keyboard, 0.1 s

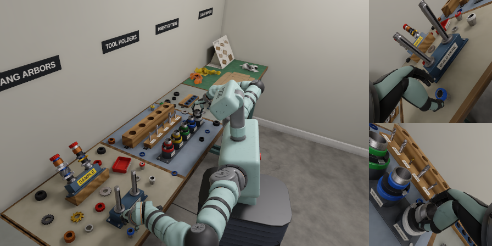R 142 898 1525, 0 100 0, -95 0 32, 32, tips 13 16 104, 18 62 106, 3 60 105. L -165 931 641, 0 100 0, 79 0 -61, 43, tips 13 -11 105, 20 -67 105, 5 -67 105. Base. Camera 1002, 3 55 84, 100 -6 0

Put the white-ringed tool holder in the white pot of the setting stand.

R> z9 thumb 0 -17 2 index 2 20 0 middle 0 13 2
